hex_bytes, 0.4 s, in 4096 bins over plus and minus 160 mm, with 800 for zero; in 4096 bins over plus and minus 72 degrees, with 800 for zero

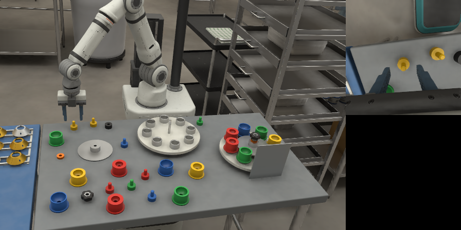R -344 853 1311, 0 100 0, 98 0 21, 54. Base. Camera 912, 5 52 85, 100 -10 0

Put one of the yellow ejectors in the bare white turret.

8047F8858800800800E03800800800
